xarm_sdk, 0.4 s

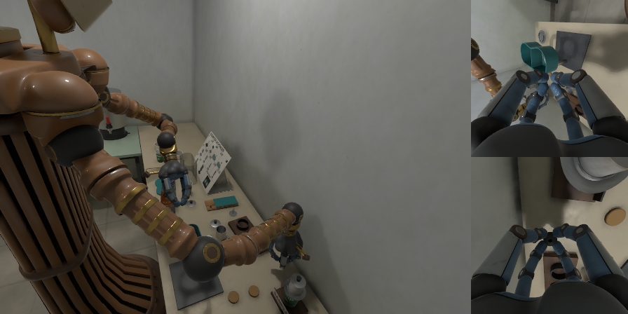R 765 -421 82, 7 -3 -100, -77 63 -7, 23, tips 0 -20 179, 23 0 179, 0 23 179, -21 0 178. L 366 -154 302, 4 -74 -67, -74 43 -52, 13, tips 0 16 179, 16 0 179, 0 -16 179, -16 0 179. Base. Camera 237 -869 948, 40 77 -50, 91 -40 10
right.set_servo_cartesian([764.5, -420.7, 82.1, -176.0, 1.0, -129.4])
right.set_gripper_position(102)
right.move_thumb(0.0, -19.7, 178.8)
right.move_index(22.5, 0.1, 178.5)
right.move_middle(-0.1, 23.4, 178.8)
right.move_ring(-21.0, 0.5, 178.1)
left.set_servo_cartesian([365.6, -154.4, 302.3, -142.0, -31.9, -142.7])
left.set_gripper_position(57)
left.move_thumb(0.0, 16.4, 178.8)
left.move_index(15.7, 0.2, 178.8)
left.move_middle(-0.1, -16.3, 179.0)
left.move_ring(-15.8, 0.3, 178.5)
base.move(0.0, 0.0, 0.0)

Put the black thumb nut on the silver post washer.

right.set_servo_cartesian([685.6, -394.7, 159.6, -177.6, -0.3, -110.5])
right.set_gripper_position(37)
right.move_thumb(0.0, -10.6, 173.7)
right.move_index(11.5, 1.1, 173.5)
right.move_middle(-1.1, 10.4, 172.8)
right.move_ring(-11.0, -0.6, 173.1)
left.set_servo_cartesian([365.0, -154.6, 302.4, -142.0, -31.9, -142.7])
left.set_gripper_position(56)
left.move_thumb(0.0, 16.4, 178.7)
left.move_index(15.7, 0.0, 178.7)
left.move_middle(-0.1, -15.7, 178.5)
left.move_ring(-16.2, 0.4, 178.7)
base.move(0.0, -0.1, 0.0)
